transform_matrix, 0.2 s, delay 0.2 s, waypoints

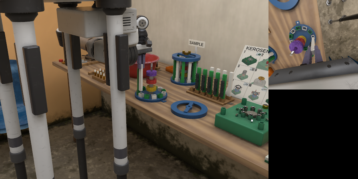R 517 202 186, 0 0 -100, -100 1 0, 11. Base. Camera -345 -803 558, 59 73 -35, 78 -63 0
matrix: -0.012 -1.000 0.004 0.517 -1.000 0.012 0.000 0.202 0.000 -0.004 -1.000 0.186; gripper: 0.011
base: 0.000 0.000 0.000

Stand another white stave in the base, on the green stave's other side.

matrix: -0.012 -1.000 0.004 0.519 -1.000 0.012 0.000 0.197 0.000 -0.004 -1.000 0.166; gripper: 0.000
